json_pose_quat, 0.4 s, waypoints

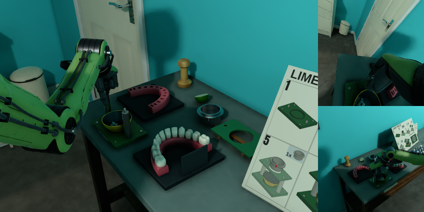R 690 -88 87, 1 1 -100, 99 15 1, 12, tips 15 27 125, 16 64 126, 7 44 69, -10 41 62. Base. Camera -161 -483 589, 83 22 -51, 22 -97 -7
{"arm": {"position": [0.690, -0.088, 0.087], "rotation": [0.001, -0.653, -0.758, -0.008], "gripper": 0.012, "thumb": [0.015, 0.027, 0.125], "index": [0.016, 0.064, 0.126], "middle": [0.007, 0.044, 0.069], "ring": [-0.010, 0.041, 0.062]}, "base": [0.000, 0.000, 0.000]}

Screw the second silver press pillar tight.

{"arm": {"position": [0.690, -0.089, 0.088], "gripper": 0.000, "thumb": [0.004, 0.038, 0.124], "index": [0.027, 0.054, 0.125], "middle": [0.006, 0.044, 0.068]}}
